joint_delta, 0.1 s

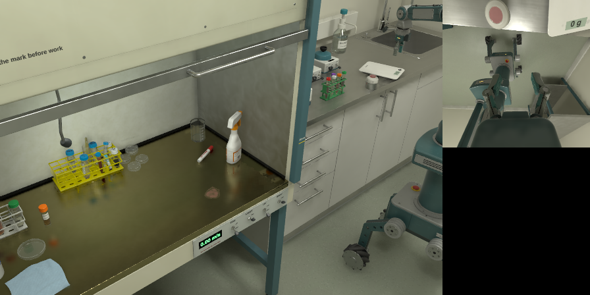R joints 24 9 96 0 76 -24, 431 -182 1108, -1 0 -100, 0 -100 0, 50. Base. Camera -413 1996 1941, 58 -60 -55, -72 -69 0

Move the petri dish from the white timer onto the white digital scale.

R457553471502475543500 B500500500
